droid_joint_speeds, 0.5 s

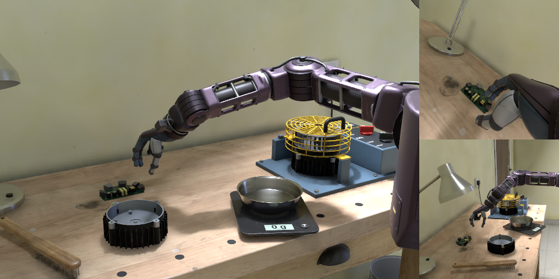R joints 98 44 -109 80 55 -53 89, 664 -252 89, 21 15 -97, 85 -52 11, 37, tips 13 15 105, 20 64 105, 5 64 105, -9 33 56, -18 33 50. Torso joints 648. Camera 211 835 549, 25 -91 -32, -97 -26 0

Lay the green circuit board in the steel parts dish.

[-0.28, -0.53, 0.12, -1.08, 0.19, 0.08, -0.16, 0.55, 0.000, 0.000, 0.000, 0.000, 0.000, 0.000, 0.000, 0.000, 0.000, 0.000, 0.000, 0.000, 0.000, 0.000, 0.000, 0.000]
